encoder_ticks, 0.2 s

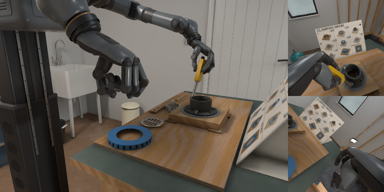R joints 80 86 -98 123 -131 41 -112, 482 -203 204, 0 0 -100, 99 16 0, 9, tips 17 29 107, 25 64 109, 6 44 75, -13 40 67. L joints 13 83 -31 109 87 -36 29, 545 334 199, -10 -43 -90, -99 4 10, 18, tips 16 -30 123, 25 -63 124, 6 -68 125, -14 -43 56. Torso joints 858. Base. Camera 691 -535 319, -41 87 -27, 91 42 0
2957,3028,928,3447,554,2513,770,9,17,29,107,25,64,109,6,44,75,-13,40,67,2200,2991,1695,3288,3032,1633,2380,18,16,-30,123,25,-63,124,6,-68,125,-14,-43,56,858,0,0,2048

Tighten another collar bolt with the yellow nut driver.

2956,3028,928,3447,554,2513,769,9,17,29,107,26,64,109,6,44,75,-13,40,67,2201,2991,1695,3289,3032,1633,2382,3,19,-56,113,24,-51,120,6,-50,117,-13,-43,56,858,0,0,2048
